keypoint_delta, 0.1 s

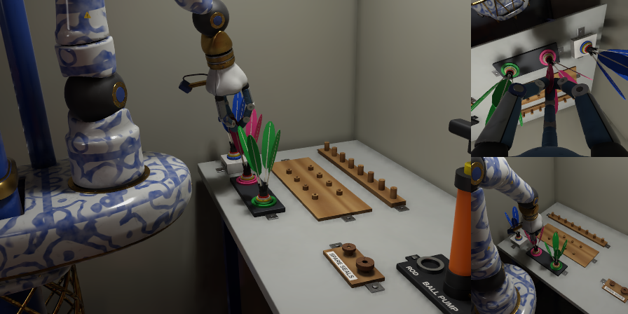R -17 305 1047, 15 96 23, 48 -27 83, 2, tips 0 -9 147, 7 5 147, -8 5 146. Base. Camera 475, -2 35 94, 100 6 0

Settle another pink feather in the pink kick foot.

R500500500498502496502499504t500498500i502501500m498501500 B500500500
